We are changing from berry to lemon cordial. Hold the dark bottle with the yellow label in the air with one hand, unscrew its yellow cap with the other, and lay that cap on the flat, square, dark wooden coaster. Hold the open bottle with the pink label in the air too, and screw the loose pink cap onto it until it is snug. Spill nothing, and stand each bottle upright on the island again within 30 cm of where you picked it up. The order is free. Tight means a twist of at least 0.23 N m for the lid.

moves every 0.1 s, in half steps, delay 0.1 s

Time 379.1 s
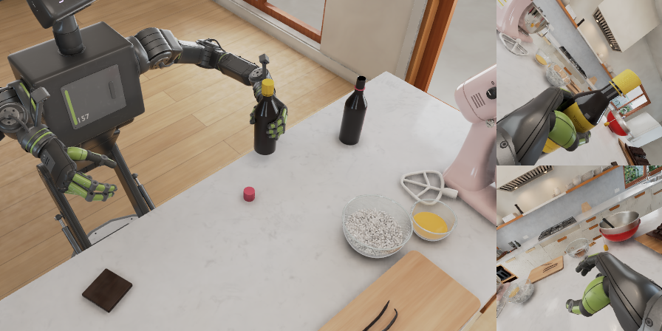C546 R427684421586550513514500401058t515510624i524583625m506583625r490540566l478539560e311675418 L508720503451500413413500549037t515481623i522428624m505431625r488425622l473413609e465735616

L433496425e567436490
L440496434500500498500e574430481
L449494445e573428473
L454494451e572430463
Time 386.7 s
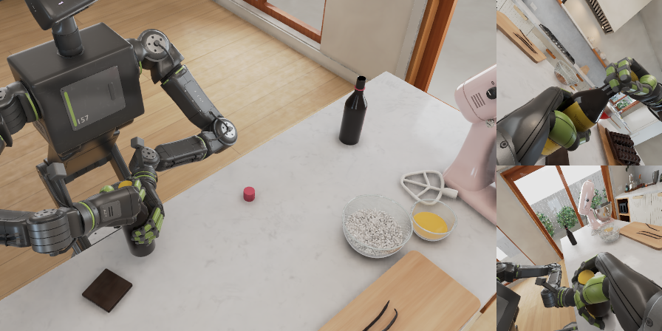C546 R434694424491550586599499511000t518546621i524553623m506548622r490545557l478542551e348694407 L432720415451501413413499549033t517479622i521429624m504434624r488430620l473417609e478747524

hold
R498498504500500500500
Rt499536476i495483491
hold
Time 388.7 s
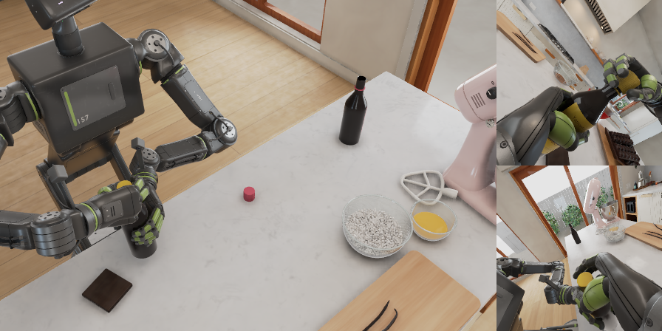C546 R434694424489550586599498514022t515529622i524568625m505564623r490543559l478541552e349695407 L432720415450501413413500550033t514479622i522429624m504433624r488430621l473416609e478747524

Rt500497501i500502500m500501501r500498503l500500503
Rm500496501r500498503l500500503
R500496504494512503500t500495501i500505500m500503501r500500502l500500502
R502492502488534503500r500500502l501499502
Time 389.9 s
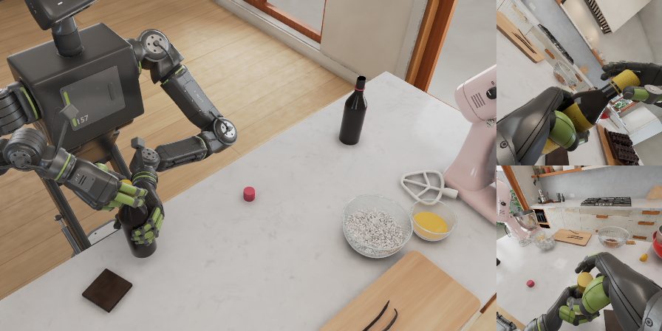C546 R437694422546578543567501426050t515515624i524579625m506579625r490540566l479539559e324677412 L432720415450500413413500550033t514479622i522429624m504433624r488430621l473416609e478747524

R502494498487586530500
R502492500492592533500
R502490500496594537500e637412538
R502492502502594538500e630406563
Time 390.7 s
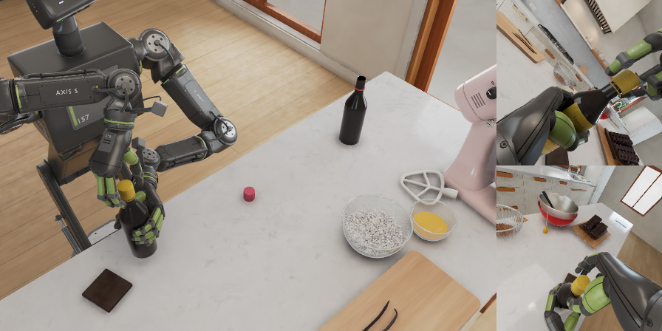C546 R437693419517598489442501419050t515515624i524579625m506579625r490540566l479539559e369640432 L432720415450500413413500550033t514479622i522429624m504433624r488430621l473416609e478747524

R500494500520572518500e582506551
R498496500515548510500e556498550
R498494502506522501500
hold
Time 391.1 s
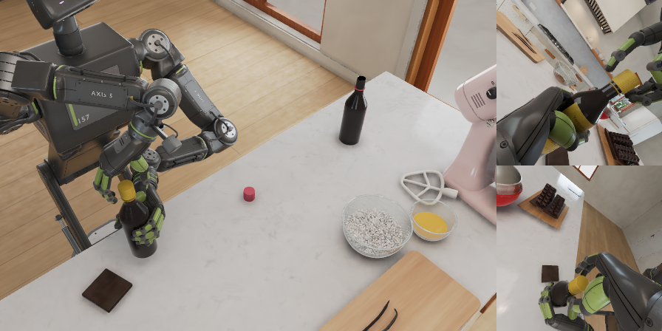C546 R436691419500600499409500460050t515515624i524579625m506579625r490540566l479539559e386639445 L432720415450500413413500550033t515479622i522429624m504433624r488430621l473416609e478747524

R496498502
hold
hold
hold
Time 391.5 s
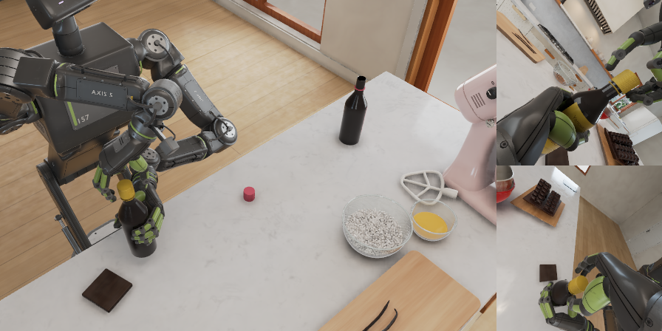C546 R436691419500600500407500462050t515515624i524579625m506579625r490540566l479539559e386639446 L432720415450500413413500550033t515479622i522429624m504433624r488430621l473416609e478747524

R498498504
hold
hold
hold
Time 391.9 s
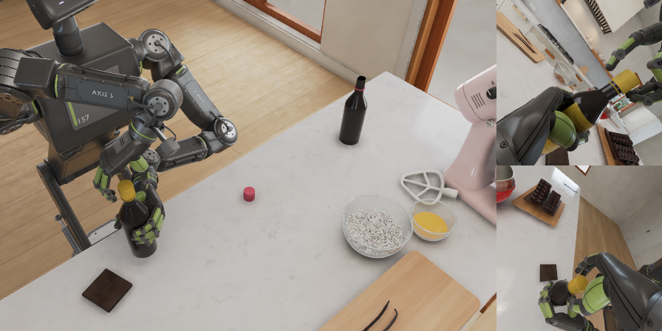C546 R436691419500600500407500462050t515515624i524579625m506579625r490540566l479539559e386639445 L432720415450500413413500550033t515479622i522429624m504433624r488430621l473416609e478747524

hold
R495500507t500503500i499499500m500499500
R491500509t500509499i499496500m500496499r500500498l500500499
Rt500505500i500495500m500495500r499500500l500499500
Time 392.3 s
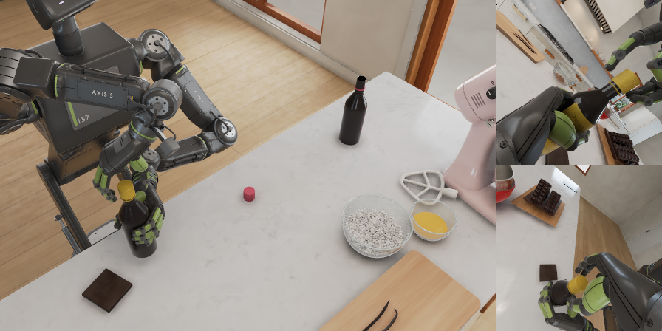C546 R436691419500600500408500462049t515515624i524579625m506579625r490540566l479539559e386638445 L432720415450500413413500550033t515479622i522429624m504433624r488430621l473416609e478747524

R496498504t500504500i500495500m500495500r500500501l500500501
Rt500502500i500496500m500496500r500500501l500500501 Lt507457484m500514493r500508498
Rt500503500i500496500m500495500
Rt500503500i500496500m500495500
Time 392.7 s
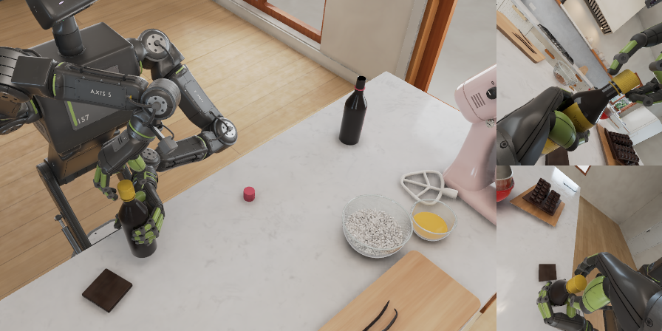C546 R435691420500600500408500462037t515521624i524573625m506573625r490540566l479539560e385638445 L432720415450500413413500550033t515479622i521429624m504433624r488430621l473416609e478747524

Rt500503500i500496500m500495500
Rt500503500i500496500m500495500
Rt500503500i500496500m500495500
Rt500503500i500496500m500495500
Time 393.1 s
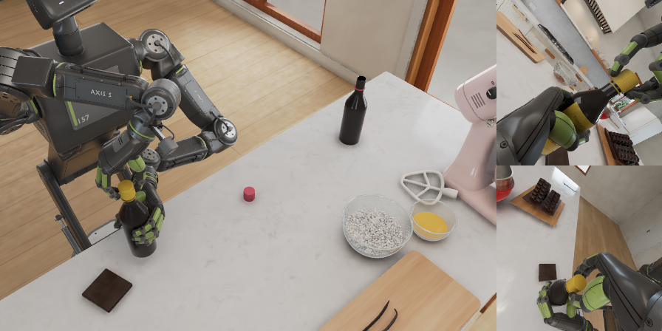C546 R435692420500600500408500462028t515524624i524569625m506567625r490540566l479539560e385638445 L432720415450500413413500550033t516479622i521429624m504434624r487430621l473416609e478747524

Rt500498500i500501500m500495500
Rt500506499i500498499m500498499l500500499
Rt501515496i499494498m500495497r500500497l500500497
Rt501518496i499492498m500494497l501500497 Lt504457484
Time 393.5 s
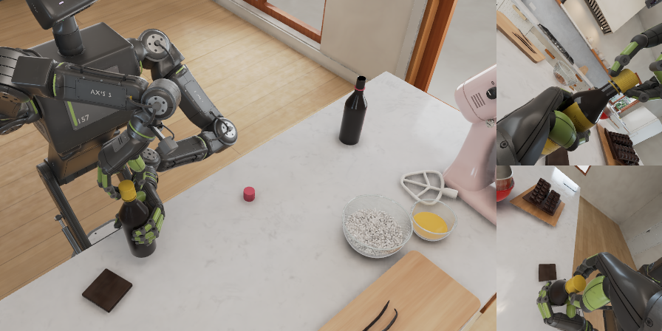C546 R435692420500600500408500462026t515524624i524567625m506564626r490540566l479539560e385638445 L432720415450500413413500550033t516479622i521429624m504434624r487431621l473417609e478747524

R498498502500492500500t501515496r500500497
R496498502500458500500t501515496i499492498m500493497r500500497l501501497e478482505
R496496502500420500500r500500497
R496496504500402500500t501515496i499491498r500500497l500500498
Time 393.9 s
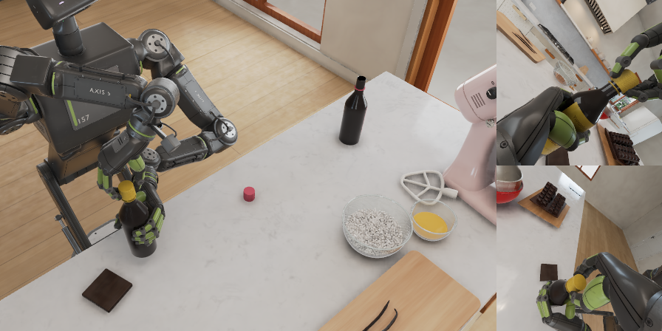C546 R436692420500600500414500450023t515527624i524567625m506564625r490540562l479539556e383636446 L432720415450500413413500550033t516479622i521429624m504434624r487430621l473417609e478747524

R496498504502398500500t501516496r500500497l500500498e425492460
R498498502502398500500m499492497l500500498
R500498502500398498500i499490498r500501497l500501498
R500498504500398498500t501517495l500501498
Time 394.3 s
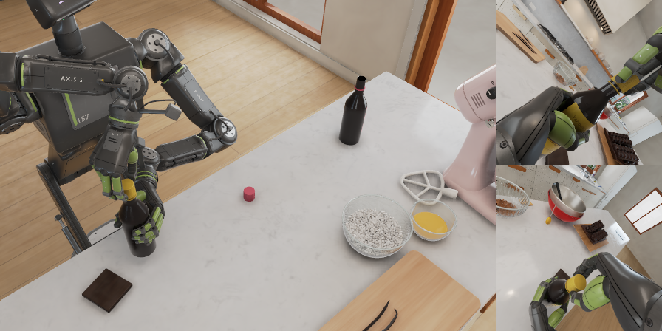C546 R435691420500600501471500404023t516527624i524567625m506564625r490540559l479540553e367633439 L432720416450500413413500550033t516479622i521429624m504434624r487430621l473417609e478747524

R499498506502398500500
R499498506502398500500t501518495i498489497m500491497r499501499l500501499e418544449
R499498506502398498500t502520494i498487496m500490496
R499498508500398498500r499502499
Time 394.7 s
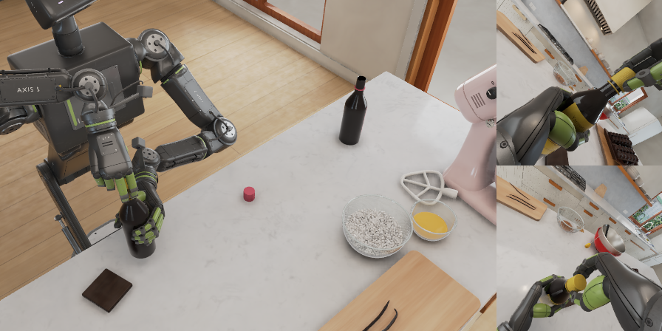C546 R435691420500600500546500411023t515528624i524567625m505564625r490541557l478541551e348640428 L432720415450499413413500550033t515479622i521429624m504434624r487430621l473417609e478748524

R499498506500400500500e454566455
R501498506502400500500 Lr501509497l501502500
R501498506502402500500
R501498506502402500500e513554470
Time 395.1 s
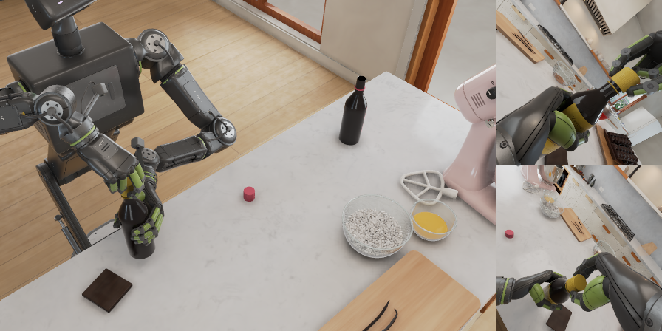C546 R435691420500600499594500467023t515527624i524567625m505564625r490543556l478542551e337654418 L432719415450499413413501550033t514479622i521429624m504434624r488430621l473416609e478748524

R501496506502400500500
R501496506500398500500
R499496506500396500500e571534484
R498494504500400500500
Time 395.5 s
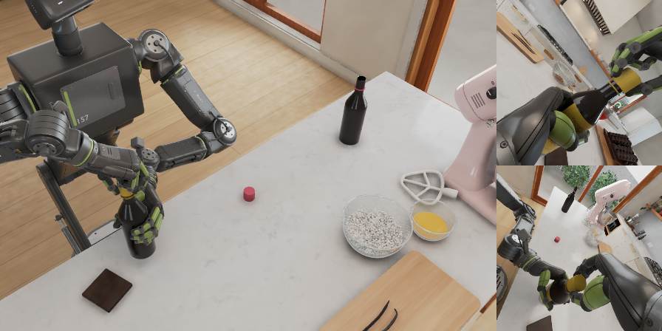C546 R435691420500600500592500540023t515527624i524567625m505563625r490543556l478542551e343665412 L432719415450499413413501550033t514479622i522429624m504434624r488430621l473416608e478748524

R500492504500404500500
R499490506498406500500e598502513
R499490506498412500500e593494521 Lt508457484l500504501
R499492506498442500500
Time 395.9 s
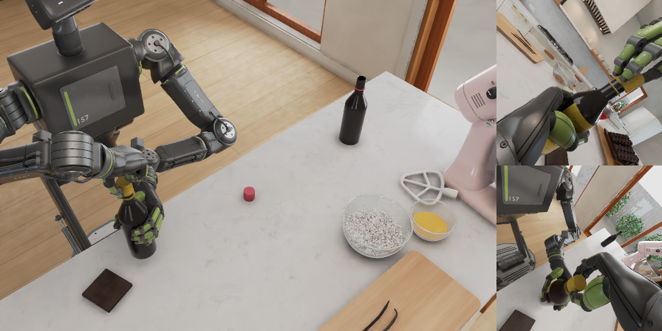C546 R435690420501600501541499591023t515527624i524566625m506563625r490543556l478542551e361668412 L432720415451500413413501549033t514479622i522429624m504434624r488430621l474416608e478748524

R498496504
hold
R496498502498500502500
hold
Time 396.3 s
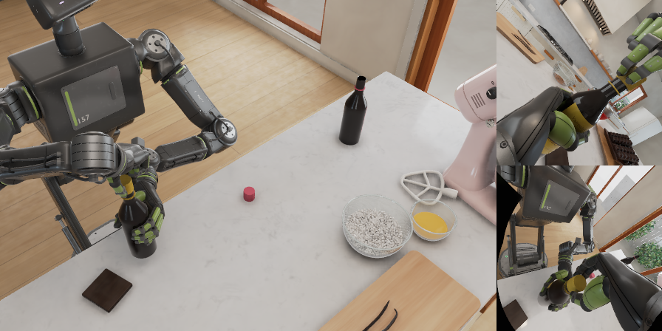C546 R435689420501600501516499599023t515527624i524566625m506563625r490543556l478542551e369668414 L432720415450500413413501549033t515479622i522429624m504434624r488430621l473416609e478748524

Rt503522493i498489497m500492497
hold
R498484504 Ll500502500
R498468504
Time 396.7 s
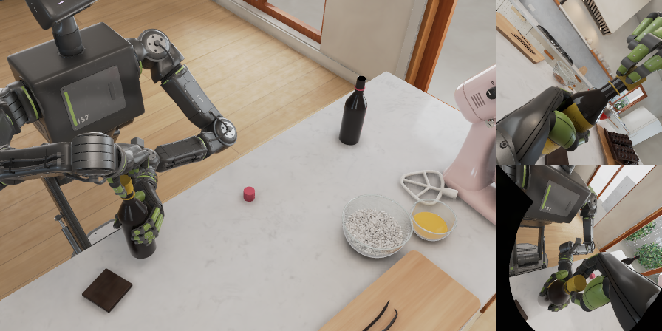C546 R435689420501600501516499599023t515527624i523566625m506563625r490543556l478542551e369668415 L432720415450500413413501550033t515479622i522429624m504434624r488430621l473416609e478747524

R498454504
R498446502 Lm501514493l500503500
R498460502
L502494504
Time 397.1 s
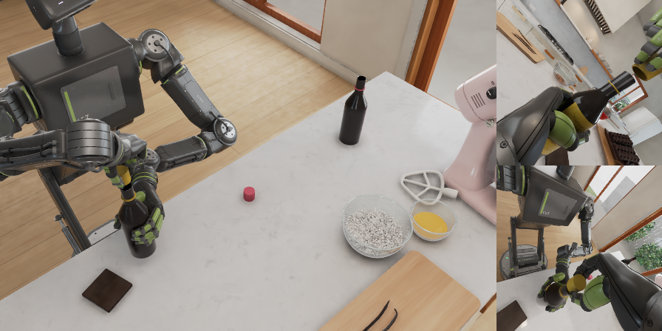C546 R435681420501600501516499599023t515527624i523567625m506563625r490543556l478542551e372664417 L432720415451500413413500549033t516479622i521429624m504434624r488430620l473417608e478747524

R498496504498502500500 L519496512502496500500l500504501
L543498521502492500500
R500498504 L566500531500490500500
R500500504498502502500 L581500539500488498500
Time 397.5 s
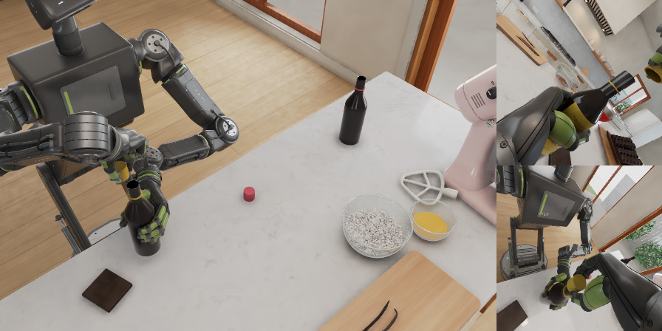C546 R435679420501600500517499599023t515527624i523567625m506563625r490543556l478542551e372663418 L437720417453501412412500547033t517479622i521429624m504434624r488431620l473418609e480747527

R491518495500520502500 L589500542500486498500t505457484l501502500
R480538482500540500500e432520472 L587500540500486500500
R471556473500550500500e414530468 L587500536502484500500
R467564474500554498500e410536470 L583498537502484498500
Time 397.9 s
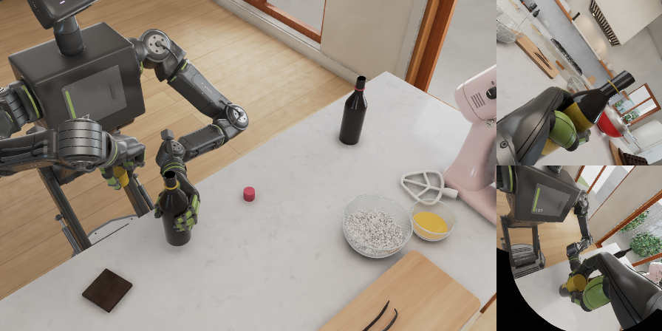C546 R434684418500600500531500595023t515527624i523567625m506563625r490543556l478542551e365665415 L456721425462500407407500538033t517479622i521429624m504434624r488431620l473418609e487746540

R469570473500554498500e409536478 L587500538502484498500
R473570475500554500500e416532488 L589500538500486500500
R475570475500554500500e423532493 L589500540500486500500
R473568475500552500500e429532496 L587500540502486500500
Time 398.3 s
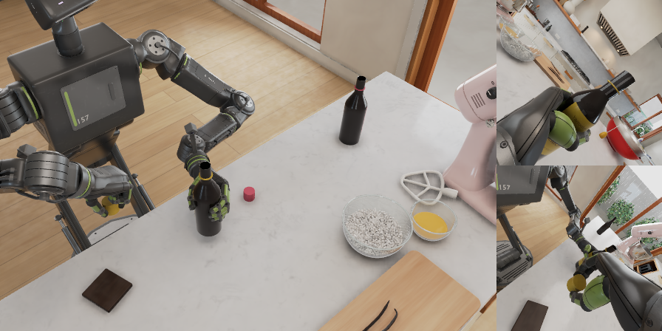C546 R427699411500600500567500574023t515527624i523567625m506563625r490543556l478542551e345672410 L476722433473500404404500527033t517479622i521429624m504434624r488431620l473419609e493742553

R471570473500552500500e430530502 L589500538502484500500t504457484
R473568475500554498500e436526505 L587500538500484500500
R473570473500554500500e441524509 L587502538500484500500
R473568475500552500500e449520510 L587498538500486498500
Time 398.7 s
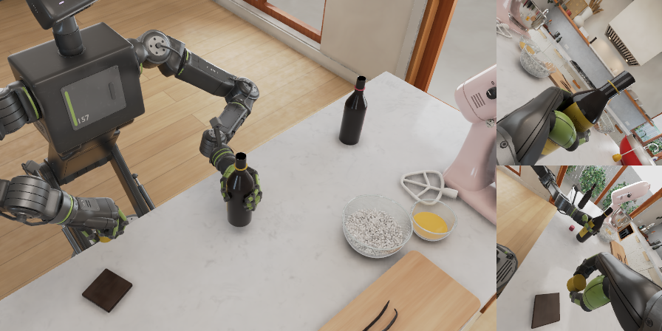C546 R422715405500600500591500542023t515527624i523567625m506563625r490543556l478542551e329679410 L496723441484500401401500516033t516479622i521429624m504434624r488431620l473418608e495738564

R473574475500552500500e451520512 L589502538502486498500
R477576476500548500500 L587500538502484500500
R482572486500532500500 L587500538502484500500
R489566495500516500500 L585500538502484500500
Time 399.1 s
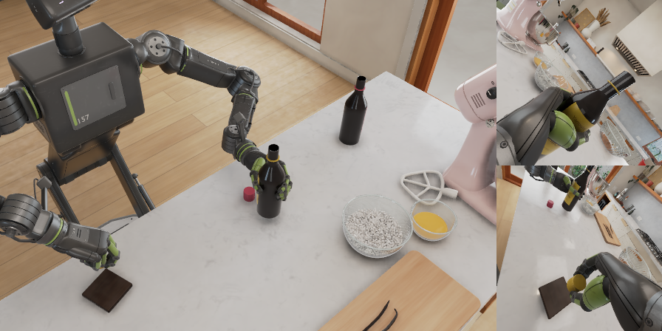C546 R416731399500600501600500504023t515527624i523567625m506563625r490543556l478542551e319683412 L516724449495500400400500505033t516479622i521429624m504434624r488431620l473418608e497734572

R496556498 L587500540502484500500
R498542500 L585502538500486500500
R498522502498500498500 L576506533500486500500
L564514529502488500500
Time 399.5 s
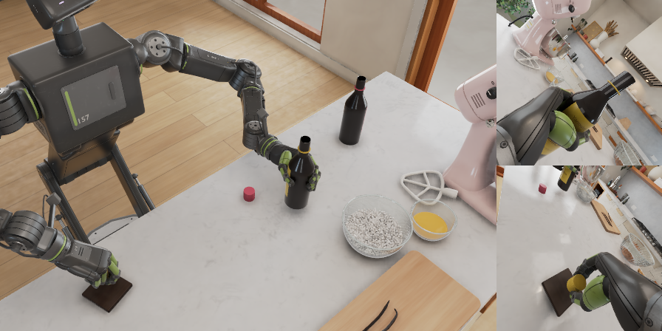C546 R415744398500600501600500497023t515527624i523567625m506563625r490543556l478542551e318688412 L535725457506500400400500494033t516479622i521429624m504434624r488431620l473418608e497730577

L536520518
L511528509
L498526502
L496518500
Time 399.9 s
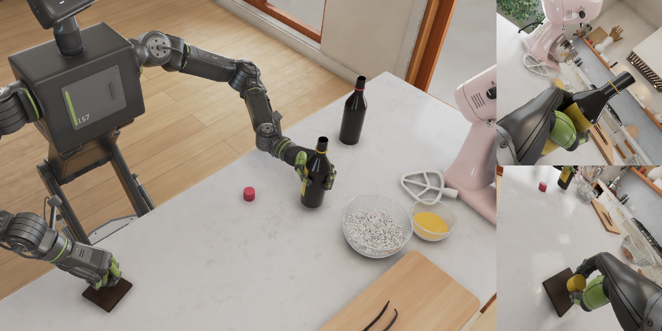C546 R416745398500600500600500497023t515527624i523567625m506563625r490543556l478542551e318688412 L545731461511500401401500489033t516479622i521429624m504434624r488431620l473418608e496732578

L496508500
hold
L498502500502498502500
hold
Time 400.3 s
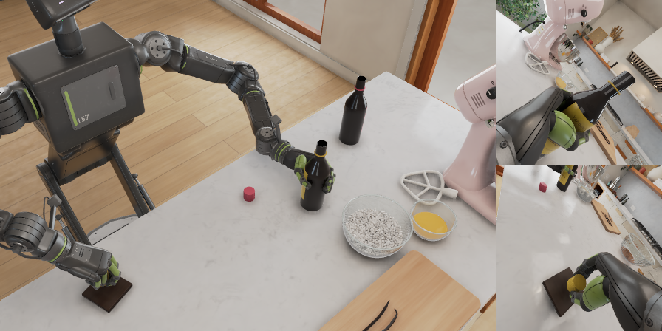C546 R415745398500600500600500497023t515527624i523567625m506563625r490543556l478542551e318688412 L545733461511500401401501489033t516479622i522429624m504434624r488431620l474418608e495734578

hold
L498496500
Lt503457485m501514494r500509497
L500496502
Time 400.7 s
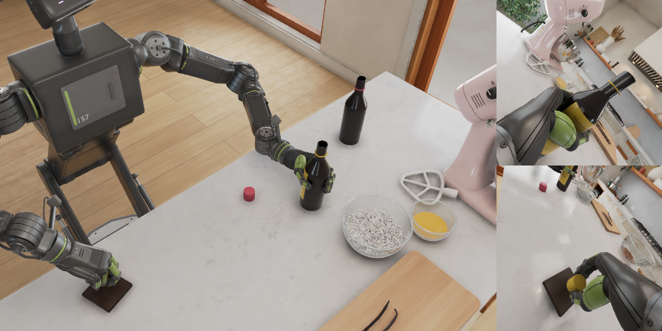C546 R415745398500600500600500497023t515527624i523567625m506563625r490543556l478542551e318688412 L545733461512501401401500488033t517479622i522429624m504434624r488431620l474418608e496733578

hold
hold
hold
L498496502502500500500
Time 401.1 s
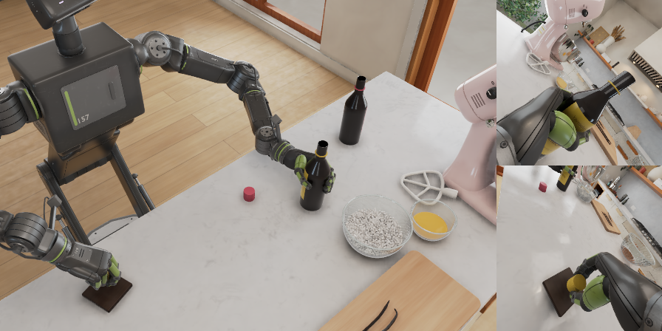C546 R415745398500600500600500497023t515527624i523567625m506563625r490543556l478542551e318688412 L545733461512501401401500488033t516479622i522429624m505434624r488431620l474418608e496733578

hold
hold
hold
R496510504 Lt502460487i498523495m500512495r500508497
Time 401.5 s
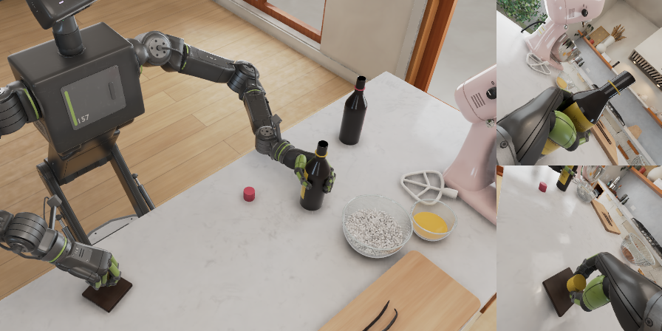C546 R415745398500600500600500497023t515527624i523567625m506563625r490543556l478542551e318688412 L545733461512502401401500488033t516479622i522429624m505434624r488431620l474418608e496733578

R497520506 L498498500498500500500t500481497i499510499m500506498r500504499l500501500
R497528506 Lt500501500i501500500m500499500r500499500l500499500
R496528504 Lt500502500i501499500m500498500r500497500l501497500
R498524502 L498498500t500503500i501497500m500496500r500496500l501496500
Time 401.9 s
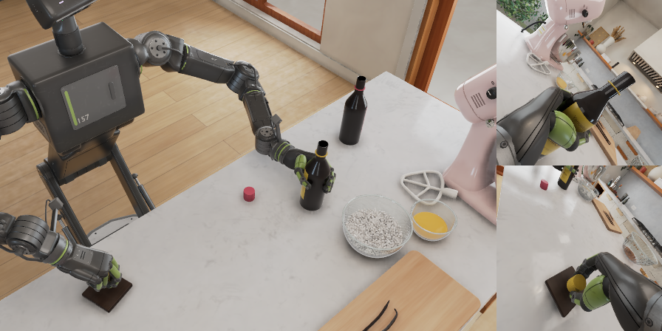C546 R415749399500600500600500497023t515527624i523567625m506563625r490543556l478542551e318689412 L545733461512501401401500488036t516481623i521427625m505433625r487430621l473418608e496733578

R500516502t503516496i499490498m500494498 Lt500511501i500487501m500484501r500485501l500488498
R498508502t501505499i500497499m500498499 Lt500526501i499471500m500471501r500476501l499481494
Rt500499500i500501500m500501500 Lt500527499i499479500m499475500l499486495
Rt499497500i500503500m500503500 Lt499512499r500487500l499496499
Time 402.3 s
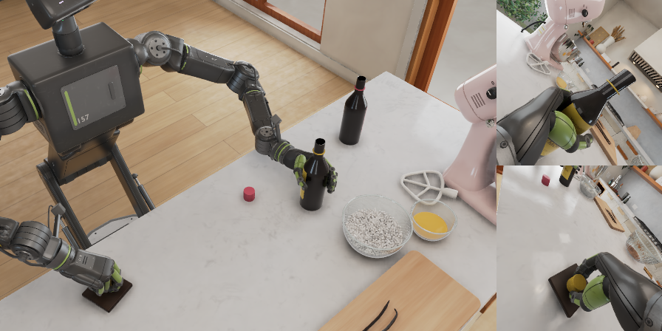C546 R415754399500600500600500497024t516527624i524567626m506564625r490543556l478542551e318691412 L545733461512501401401500488066t516495624i522412626m505416626r487414622l473404606e496733578

Rt499496500i500505500m500505500 Lt499499500l500502501
Rt500492500i500509500m500512500r500500503l500499504 Li500501500
Rt500494500i500505500m500509500r500499504l500499503 Lt500497501
Rr500498507l501498506
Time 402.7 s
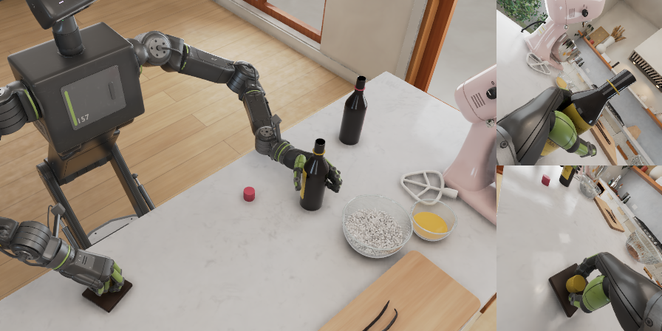C546 R415753399500600500600500497035t515522624i524573625m506570625r490543557l478541552e318691412 L545733461512501401401500488089t515506624i521401625m504402625r487402622l473402606e496733578

Rr500499504l500499503 Ll499498499
Rm501500500r500501503l500500503
R498494500t500498500i500502500m501502500r500500502l500500502 L498498504t500505499i500495500m500494500r500494500l499494497
R498476500r500500502l501499502 L496498515t500507499i500493500m500492501r500492500l499493496
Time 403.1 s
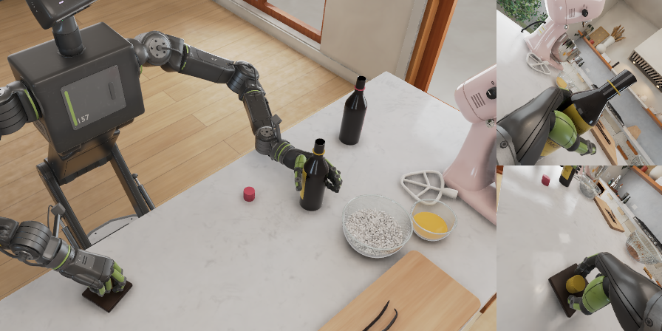C546 R415753399500600500600500497042t515518624i524575625m506575625r490541563l478540557e318691412 L545733461512501401401500488088t515505624i521402625m504402625r487402622l473403606e496733578

R498454502l501500501 L493498527498502498500i500494499m500493500
R498432504r500499501l501500501 L493494543t500503499
R500420502r500499501 L493490559
R500428500e502474502 L491486576
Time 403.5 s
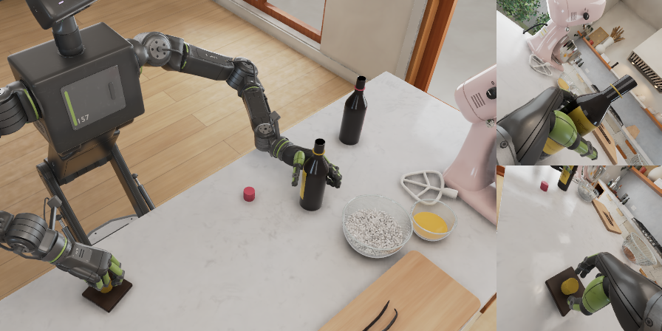C546 R415745399501600500600499497046t515517624i524577625m507577625r490541565l479539559e317689413 L544733466511500401401500489096t515512623i521396625m504394625r487394622l472399604e495732583

R498444500r500500501 L490486586
R498470502 L491486576500500500500
R498490500 L491488557
L495492529
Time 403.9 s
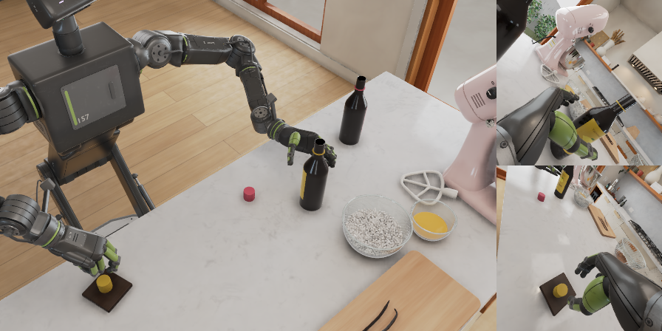C546 R415733399500600500600500497046t515516624i524577625m507577625r490540566l479539559e317685413 L542731483512500401401500488096t515512623i521396625m504394625r487394622l472399604e493720598

L497494508
hold
R498498502
L498498502
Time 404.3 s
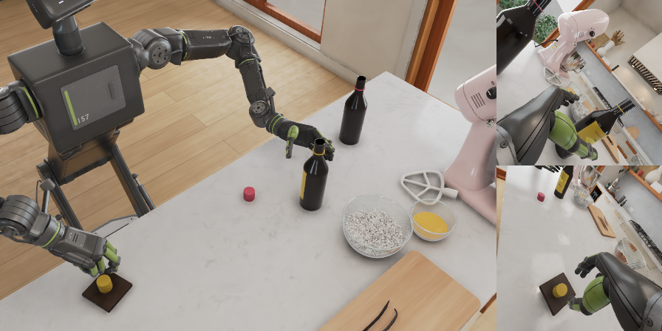C546 R415733399500600500600500497046t515516624i524577625m507577625r490540566l479539559e317685413 L542730487512500401401500488096t515512623i521396625m504394625r487394622l472399604e492715601

hold
L498498502
R496496500 L498498502
hold
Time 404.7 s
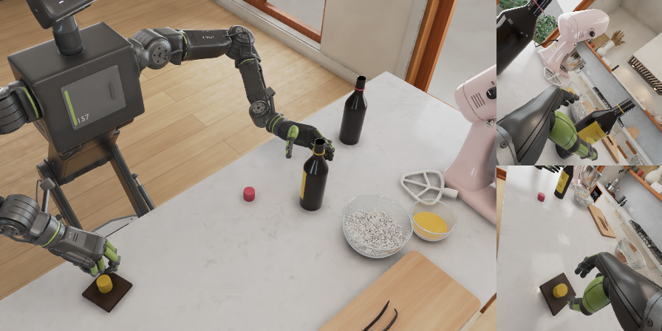C546 R415733399500600500600500497046t515516624i524577625m507577625r490540566l479539559e317685413 L542730487512500401401500488096t515512623i521396625m504394625r487394622l472399604e492715601

hold
hold
hold
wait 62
R518498518500498500500t500498500i500502500m500502500 L493498525500490500500t500498501i500499500m500502500r500501500l501500500
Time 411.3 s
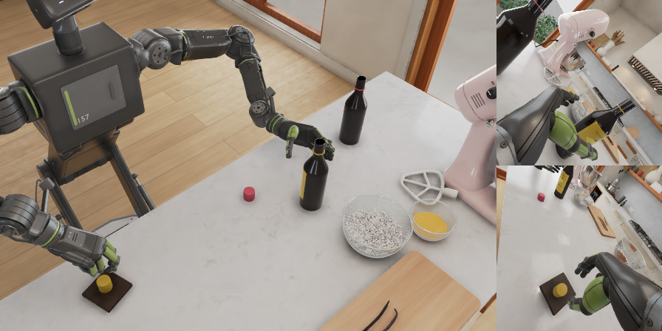C546 R415732399500600500600500497046t515516624i524577625m507577625r490540566l479539559e317685413 L542730487512500401401500488096t515512623i521396625m504394625r487394622l472397603e492715601

R541496538500494500500 L486498550500478500500i500499500l501500500
R559494556500492500500 L482500571500468500500i500501500l500499500
R570492566500492500500e567478484 L480500585498460498500i500501500
R577492570500490500500e575476485 L482500591498456498500l499500500
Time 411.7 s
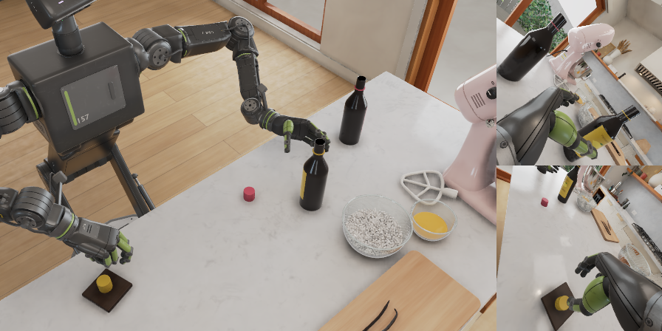C546 R423732406500600500600500501049t515515624i524579625m507579625r490540566l479539559e324683411 L540731496526501403403500474096t515510624i521397625m504395625r487395622l473397603e492707605

R577494570500490500500e579480489 L490502590498456500500
R577496570500490500500e586480494 L504502588500454500500
R574494568500490500500 L516502585500452498500
R574492568500490498500 L531500577500452498500l500498499
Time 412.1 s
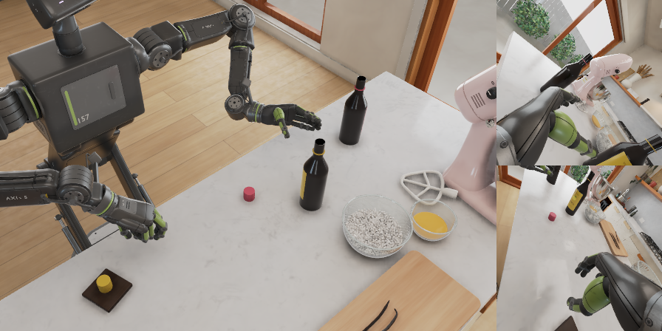C546 R440731421499600500600501508049t515515624i524579625m507579625r490540566l479539560e342678408 L540732516556501417417500444096t515510624i521400626m504396625r487395622l472399604e492698606

R575494570500490498500 L545502573498452500500
R574494568500490498500e590486516 L554502566498456500500
R576492568500490498500e591486522 L556502562500458498500
R574492568500490500500e590492526 L548500551500464498500
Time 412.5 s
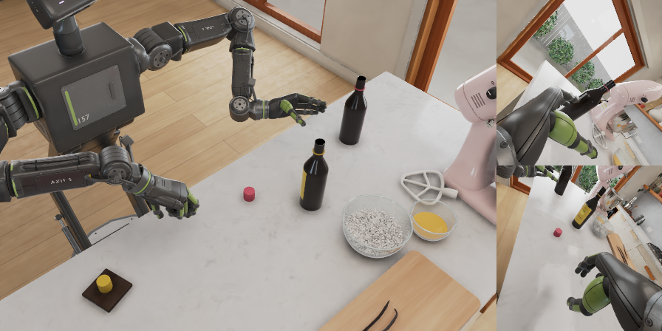C546 R458730436500600500599500516049t515515624i524579625m507579625r490540566l479539560e361676410 L550733533581500441441500419096t515510624i521401626m504396625r487395622l472397603e492702606

R574494568500490500500e590498532 L537500540500472500500
R572494566500490498500e587502536 L519498522500484500500
R574492568500490498500e585504542
R574492568500490498500e586504550
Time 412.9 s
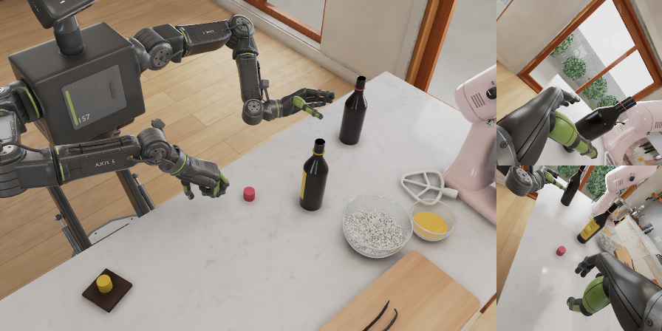C546 R475729451499600500597501523049t515515624i524579625m507579625r490540566l479539560e381675417 L560734542591500459459500409096t515510624i521401626m504396625r487395622l472397603e491708605

R572494568500490498500e583510555
R574498568500490498500
R570508564500490498500e575538560
R547538545500492498500e555556542
